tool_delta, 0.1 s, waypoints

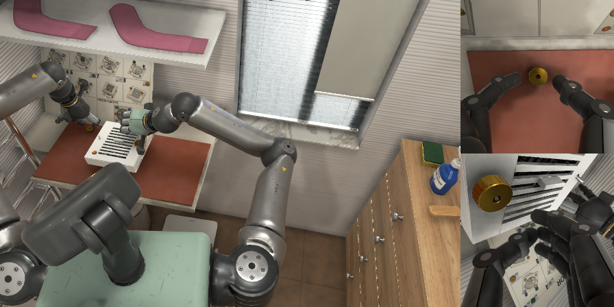R -300 800 763, -63 61 48, -77 -56 -29, 0, tips 0 -8 144, 23 2 146, 0 6 147, -23 2 146. L -488 900 860, 3 97 24, 96 4 -28, 35, tips 0 27 145, 23 -101 130, 0 -25 147, -23 -102 129. Base. Camera 944, 2 77 63, 100 -2 0

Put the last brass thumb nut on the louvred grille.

R500500500500500501500t500502499i500499500m500496498r500499500 L499501508499500499501t500500500i500498498m500500500r500501501 B500500500
